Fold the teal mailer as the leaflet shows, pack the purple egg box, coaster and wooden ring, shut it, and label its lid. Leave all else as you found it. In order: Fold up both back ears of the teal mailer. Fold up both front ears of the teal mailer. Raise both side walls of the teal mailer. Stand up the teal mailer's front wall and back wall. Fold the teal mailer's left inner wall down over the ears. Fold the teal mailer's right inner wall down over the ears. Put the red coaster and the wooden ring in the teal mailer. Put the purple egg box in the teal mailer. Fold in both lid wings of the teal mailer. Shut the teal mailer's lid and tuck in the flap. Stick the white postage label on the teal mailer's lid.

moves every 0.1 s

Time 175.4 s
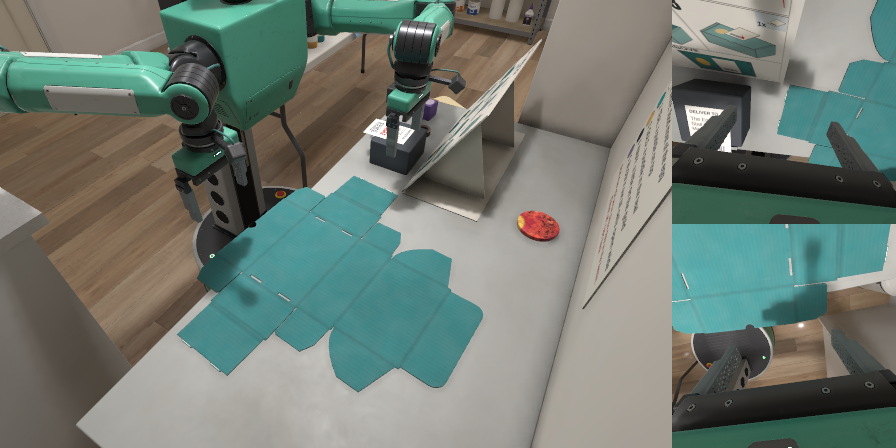C546 R443634398500600501446501416110e350575403 L536635447500600500446500416110e560599535

R499499501 L500499501
R500499502
R502499504501502498500
R506500507503504496500e500504498
R510500510506506493500e500505498 L499499502
R515500514509509491500e499506498
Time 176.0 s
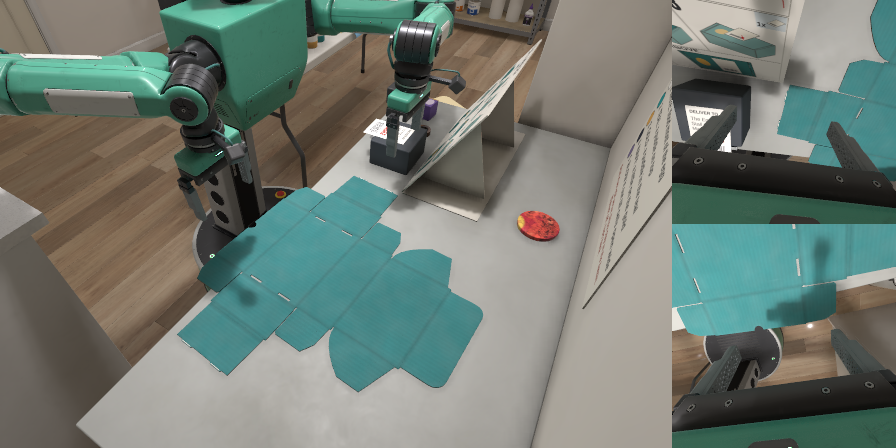C546 R446634400506600506442508419110e350576403 L536634447500600500446500416110e560599535

R519498517512511489500e498511497
R524496520515514487500e498514496
R528492522518517485500e497515496
R532487524522520484500e497518495
R535480524526522484500e498520494
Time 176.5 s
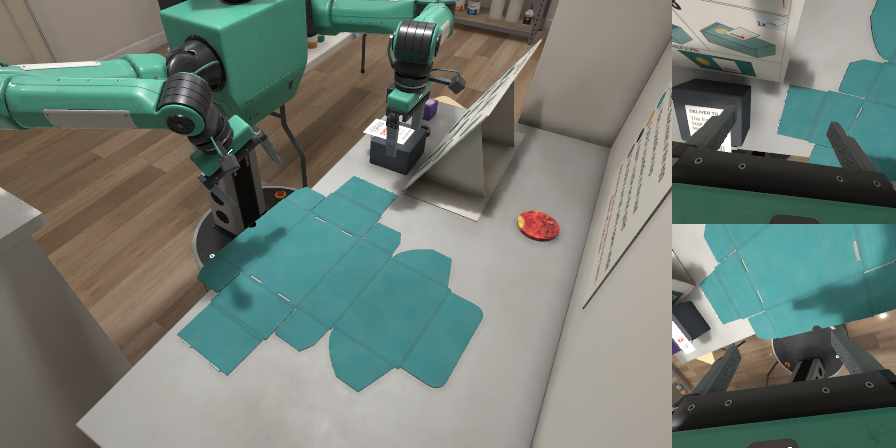C546 R460631411535589530428546447110e348583402 L536634447500600500446500416110e560599535

R538473523531524484500e500523493
R539466520536525485500e500523493
R539460515540526486500e502525492
R538454508544527488500e503528491
R537449500549527489500e505527491
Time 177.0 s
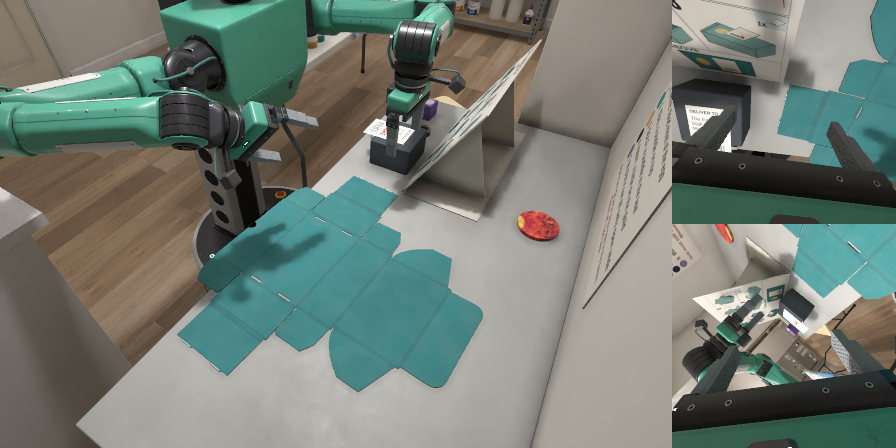C546 R481612419574545550437573527110e348595398 L536634447500600500446500416110e560599535

R534448490554526491500e508525491
R531450479558524494500e510528489
R528456470561522496500e513528488
R526464461564520497500
R525476453567519499500
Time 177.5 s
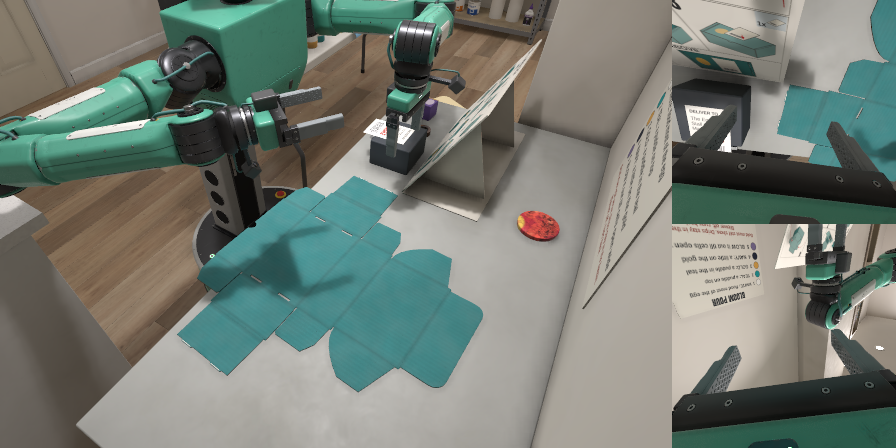C546 R498588406595490528471499596110e353608393 L536635447500600500446500416110e560599535

R525490448569517501500
R526504447570516502500
R527519450570515504500e531520485
R527535459569514506500e533518486
R525545471567514508500e535515488
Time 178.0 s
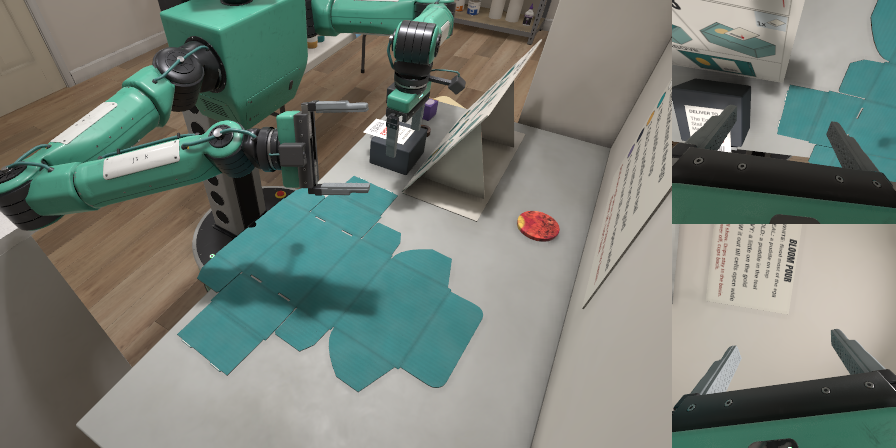C546 R512595378598492480498404526110e367619386 L536635447500600500446500416110e560600535

R523553484563514510500e537512489
R521558497560515513500e537507489
R519560507557516516500e539503489
R516557513553518518500e544502491
R513553517549520520500e545498492
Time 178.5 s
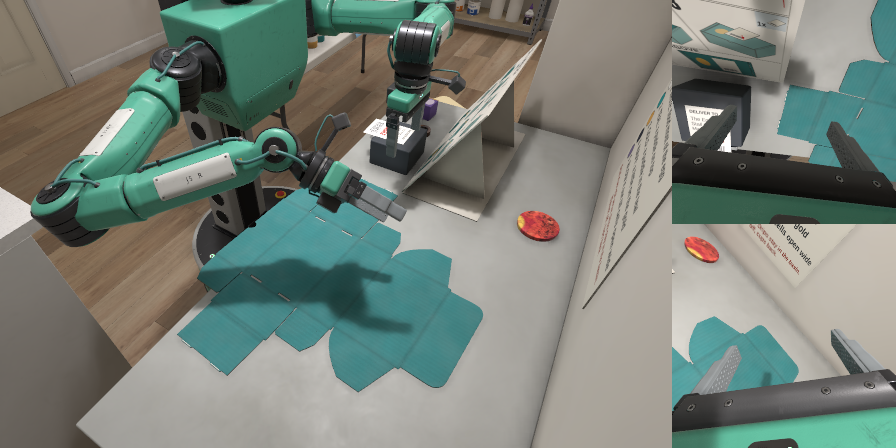C546 R522623376586542472512429430110e388623380 L536635447500600500446500416110e560599535

R510546519543522521500e547495494
R507538520537523521500e546494496
R504530521532522521500e543490498
R500521521526521521500e541488500
R498513522521519521500e536486501
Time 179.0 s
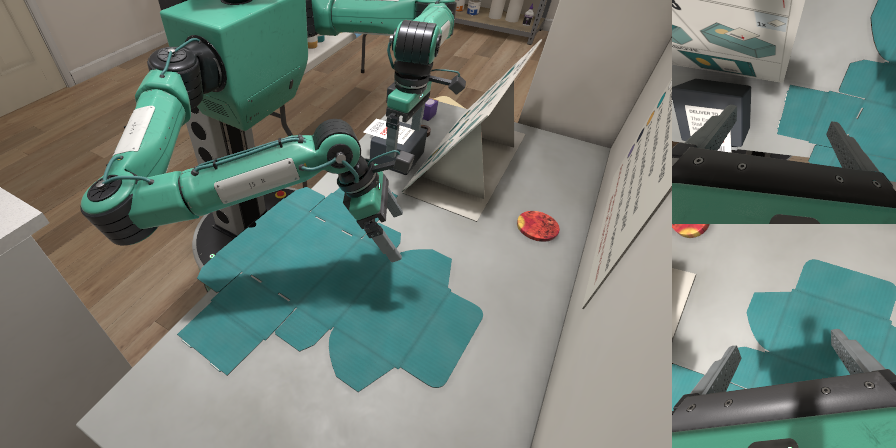C546 R526646387547588492484499401110e410618379 L536635447500600500446500416110e560599535

R496508521517517520500e533484502
R495504519513516519500e529487503
R495500516510514517500e526489503
R495497514507512514500e522489504 Le500500500
R495496512505510512500e519491504
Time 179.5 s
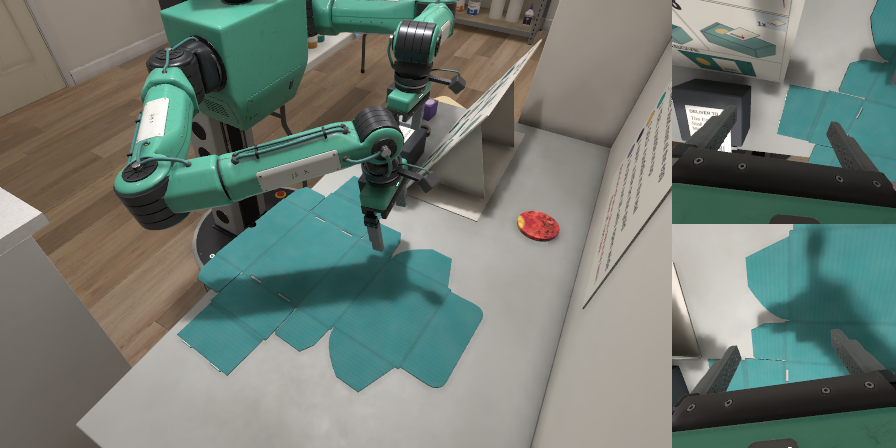C546 R524648396515599505454511412110e425611380 L536635447500600500446500416110e560599535

R496496509503507509500e513494503
R497497507502505506500e510495503
R498497504501503504500
hold
hold
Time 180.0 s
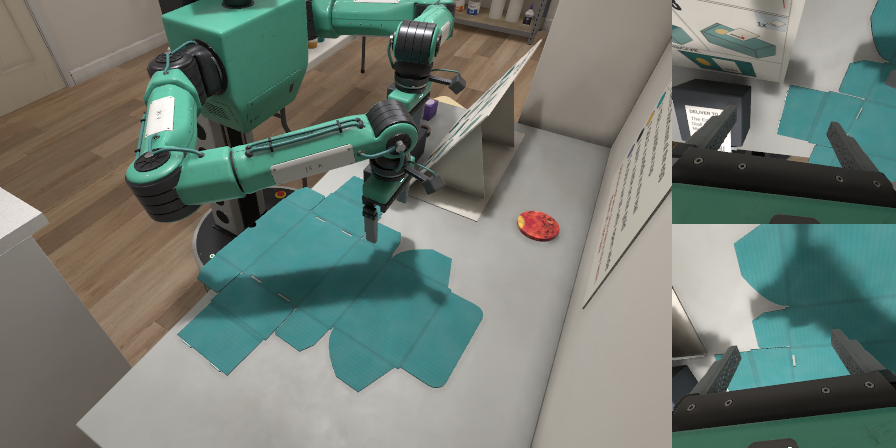C546 R523647399505600507446509416110e429608381 L536634447500600500446500416110e560600535

hold
hold
hold
R499499502
B499497500
B498489499
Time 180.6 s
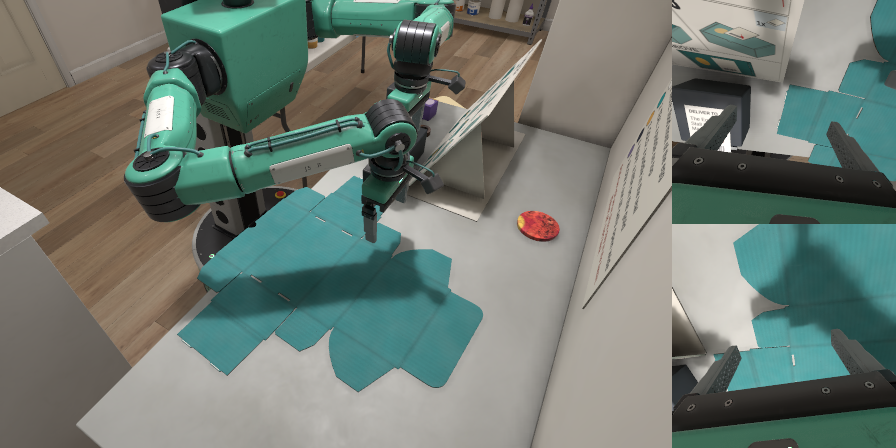C546 R522647399504600507446508416110e428608381 L535635447500600500446500416110e560600534

B495476497
B492463495
B490453494
B489446493
B487441492
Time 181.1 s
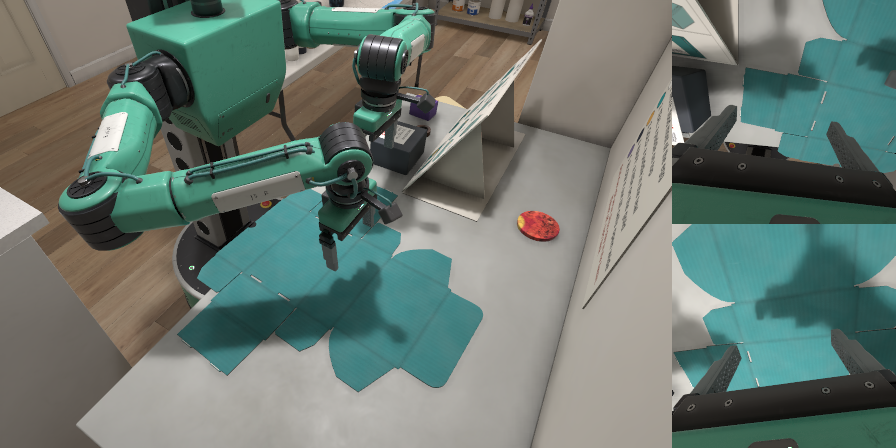C546 R502647379505600507444508418110e410608366 L516634427500600500444500417110e544600517

B487440492
B488442492
B489447493
B490454494
B492465495
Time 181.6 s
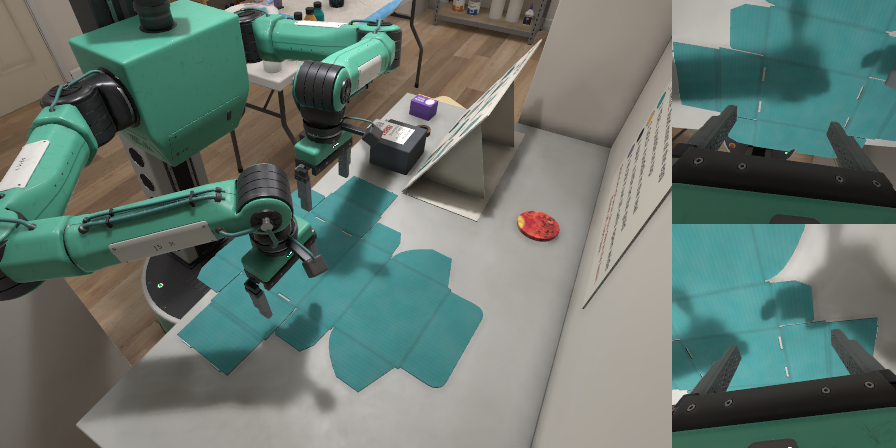C546 R476647356505600507442509419110e384608345 L492635404500600500442500419110e522600492

B495477496
B498490498
hold
hold
hold
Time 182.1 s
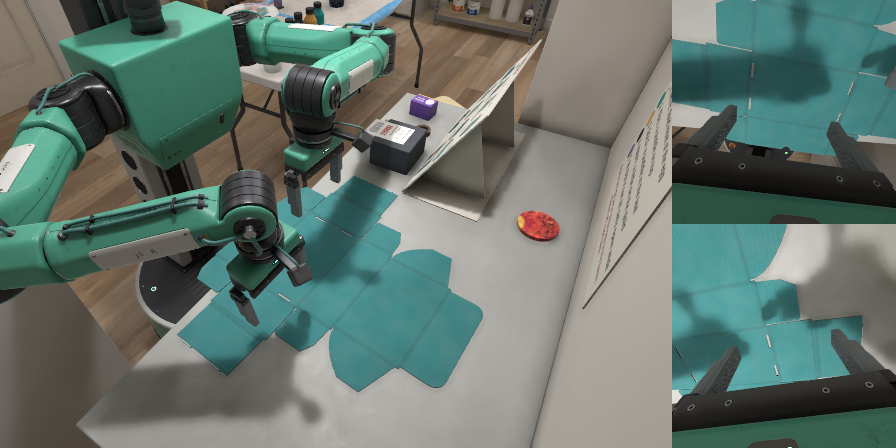C546 R473647354505600507442508419110e378608341 L489635401500600500442500419110e517600487

hold
hold
hold
hold
hold
